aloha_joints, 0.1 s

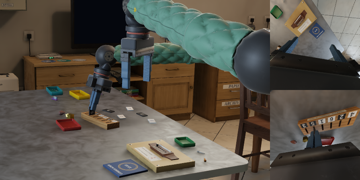R joints 83 4 -85 50 89 -72 -22, 1018 155 53, 12 28 -95, -92 40 0, 3. L joints 116 77 -103 114 100 -98 38, 639 493 263, 0 0 -100, 0 100 0, 110. Torso joints 492. Camera 50 1581 514, 47 -86 -22, -87 -48 3
[2.026, 1.340, -1.804, 1.998, 1.744, -1.715, 0.658, 1.00, 1.454, 0.064, -1.490, 0.867, 1.545, -1.252, -0.377, 0.02, 0.492]

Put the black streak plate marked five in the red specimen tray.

[2.010, 1.306, -1.807, 1.968, 1.771, -1.709, 0.694, 0.95, 1.463, 0.067, -1.494, 0.871, 1.554, -1.255, -0.374, 0.00, 0.492]
